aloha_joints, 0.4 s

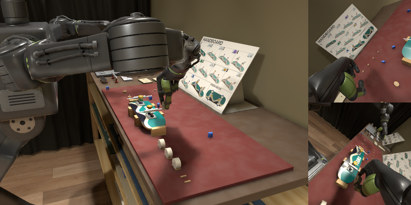R joints 108 50 -110 104 127 -54 -49, 430 -127 119, -1 0 -100, 0 100 0, 11, tips 15 30 124, 15 67 125, 7 45 63, -10 42 56, -22 42 51. L joints 107 76 -105 115 81 -55 23, 470 304 131, 0 0 -100, -94 34 0, 13, tips 18 -27 106, 18 -67 108, 6 -44 74, -10 -40 66, -21 -39 59. Torso joints 401. Base. Camera 136 -851 425, 31 88 -36, 94 -34 -1
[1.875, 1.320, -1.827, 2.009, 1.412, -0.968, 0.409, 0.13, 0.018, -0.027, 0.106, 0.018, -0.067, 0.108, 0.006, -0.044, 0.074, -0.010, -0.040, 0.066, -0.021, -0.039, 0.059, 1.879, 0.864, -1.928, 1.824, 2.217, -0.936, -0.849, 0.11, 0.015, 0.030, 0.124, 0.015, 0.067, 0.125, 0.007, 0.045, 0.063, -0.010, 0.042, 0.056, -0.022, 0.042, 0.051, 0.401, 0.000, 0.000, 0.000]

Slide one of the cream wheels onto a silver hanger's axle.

[1.875, 1.322, -1.827, 2.010, 1.412, -0.967, 0.408, 0.14, 0.018, -0.027, 0.106, 0.018, -0.067, 0.108, 0.006, -0.044, 0.074, -0.010, -0.040, 0.066, -0.021, -0.039, 0.060, 1.881, 0.569, -1.895, 1.702, 2.213, -0.846, -0.678, 0.00, 0.016, 0.044, 0.120, 0.017, 0.054, 0.122, 0.007, 0.045, 0.063, -0.011, 0.043, 0.055, -0.021, 0.041, 0.052, 0.401, 0.000, 0.000, 0.000]
